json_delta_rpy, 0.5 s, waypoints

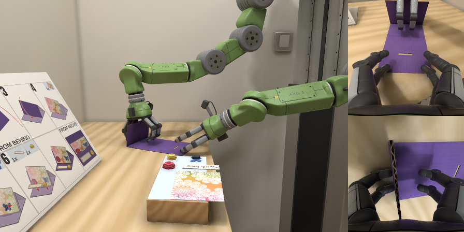R 536 -232 5, -10 13 -99, -63 76 17, 48, tips 18 -32 131, 18 32 130, -18 32 130, -18 -33 131. L 425 -99 29, 55 -66 -52, -77 -64 0, 74, tips 18 45 147, 18 -45 147, -18 -45 146, -18 45 147. Base. Camera 807 667 274, -39 -90 -18, -92 40 -1

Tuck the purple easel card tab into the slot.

{"right": {"position": {"x": -4.6, "y": 5.7, "z": 27.0}, "rotation": {"roll": 0.1, "pitch": 0.2, "yaw": 0.0}, "grip": 0.35, "thumb": {"thumb_x": 0.0, "thumb_y": 3.4, "thumb_z": -1.0}, "index": {"index_x": 0.0, "index_y": 0.1, "index_z": -0.1}, "middle": {"middle_x": 0.0, "middle_y": 0.1, "middle_z": -0.1}, "ring": {"ring_x": 0.0, "ring_y": 3.9, "ring_z": -0.7}}, "left": {"position": {"x": -1.1, "y": 0.7, "z": -12.6}, "rotation": {"roll": 0.8, "pitch": 0.2, "yaw": 0.1}, "index": {"index_x": 0.0, "index_y": -0.3, "index_z": 0.0}, "middle": {"middle_x": 0.0, "middle_y": -6.6, "middle_z": 0.9}, "ring": {"ring_x": 0.0, "ring_y": -1.0, "ring_z": 0.7}}, "base": {"forward": -0.1, "left": 0.1, "turn_left": 0.0}}
